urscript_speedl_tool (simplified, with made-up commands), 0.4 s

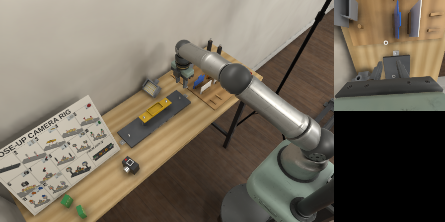R 80 974 866, 0 100 0, 68 0 -74, 39. Base. Camera 1060, 1 82 58, 100 -1 0

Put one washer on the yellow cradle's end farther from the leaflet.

speedl(in_tool([0.115, -0.015, 0.092, 0.00, -0.01, 0.00]), a=5)
rq_move(188)
set_base([0.000, 0.000, 0.000])
